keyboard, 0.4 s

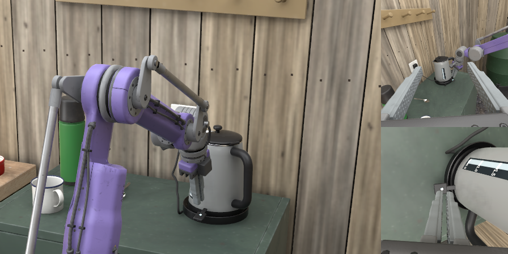R 42 650 1498, 12 94 31, 56 -33 76, 6. L -460 265 1418, 97 11 23, 23 2 -97, 80. Camera 734, 1 29 96, 100 -3 0

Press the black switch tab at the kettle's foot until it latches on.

R> a26 r53 s59 z62
